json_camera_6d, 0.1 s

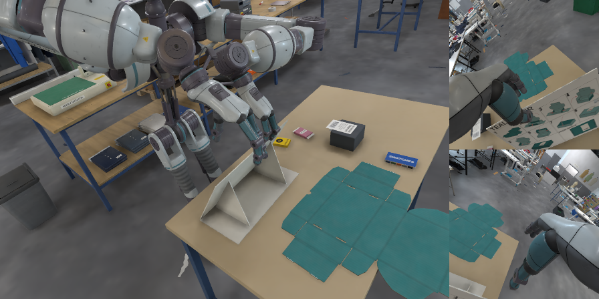R 30 -12 701, 17 79 60, 73 31 -61, 119, tips 21 -14 152, 30 130 154, 6 130 155. L 103 -52 958, 4 72 69, -77 -42 48, 49, tips 22 -24 153, 29 -92 154, 6 -94 154. Base. Camera 1673, -17 -78 -60
{"right": {"position": [0.030, -0.012, 0.701], "rotation": [0.664, -0.537, 0.520, 0.729, 0.309, -0.611], "gripper": 0.119, "thumb": [0.021, -0.014, 0.152], "index": [0.030, 0.130, 0.154], "middle": [0.006, 0.130, 0.155]}, "left": {"position": [0.103, -0.052, 0.958], "rotation": [-0.641, 0.550, -0.536, -0.767, -0.422, 0.484], "gripper": 0.049, "thumb": [0.022, -0.024, 0.153], "index": [0.029, -0.092, 0.154], "middle": [0.006, -0.094, 0.154]}, "base": [0.000, 0.000, 0.000]}

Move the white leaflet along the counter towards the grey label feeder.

{"right": {"position": [0.030, -0.011, 0.701], "rotation": [0.664, -0.537, 0.520, 0.729, 0.309, -0.611], "gripper": 0.119, "thumb": [0.021, -0.014, 0.152], "index": [0.030, 0.130, 0.154], "middle": [0.006, 0.130, 0.155]}, "left": {"position": [0.101, -0.037, 0.970], "rotation": [-0.641, 0.550, -0.536, -0.767, -0.422, 0.483], "gripper": 0.047, "thumb": [0.022, -0.025, 0.153], "index": [0.029, -0.091, 0.155], "middle": [0.006, -0.092, 0.154]}, "base": [0.000, 0.000, 0.000]}
